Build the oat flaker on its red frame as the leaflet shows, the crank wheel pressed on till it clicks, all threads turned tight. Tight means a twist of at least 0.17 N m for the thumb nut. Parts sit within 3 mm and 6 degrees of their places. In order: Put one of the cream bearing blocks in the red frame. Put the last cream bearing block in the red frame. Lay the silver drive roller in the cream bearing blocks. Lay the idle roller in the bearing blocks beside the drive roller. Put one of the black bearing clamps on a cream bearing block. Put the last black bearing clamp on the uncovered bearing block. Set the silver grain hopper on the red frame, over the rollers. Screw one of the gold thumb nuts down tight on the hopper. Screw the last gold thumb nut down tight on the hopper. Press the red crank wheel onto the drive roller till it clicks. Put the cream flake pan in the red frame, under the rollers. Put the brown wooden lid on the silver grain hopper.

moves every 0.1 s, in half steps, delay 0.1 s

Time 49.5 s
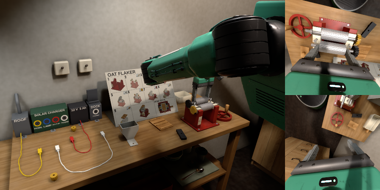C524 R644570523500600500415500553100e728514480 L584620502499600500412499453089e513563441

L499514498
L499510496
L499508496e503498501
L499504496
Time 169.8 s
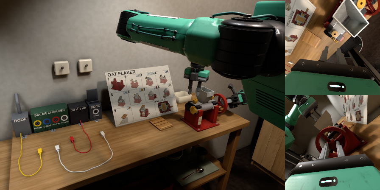C524 R612627506412499453462558572025e712585465 L567604481500600500585500447029e490520436

hold
hold
R494496496
R488496491
R485498488
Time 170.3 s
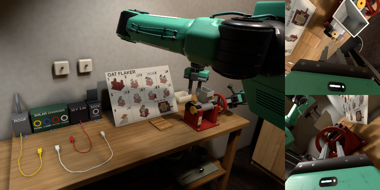C524 R611627506412499453462558572025e712585465 L567604481500600500585500447029e490520436

R483498489
R483496489
R477496485
R472496482
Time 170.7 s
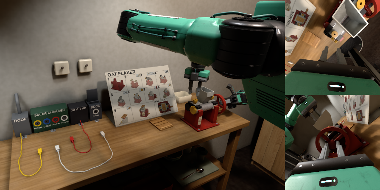C524 R610627505412499453461558572025e711586465 L567604481499600500585501447029e490520437

R467496480
R461496476
R459496474
hold
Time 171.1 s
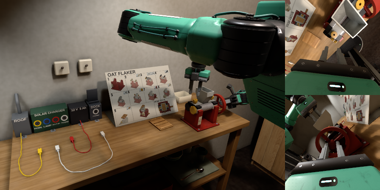C524 R610627505412499453462558572025e711586465 L568604481499600500585501447029e490520436

R459496474
hold
hold
R467496480
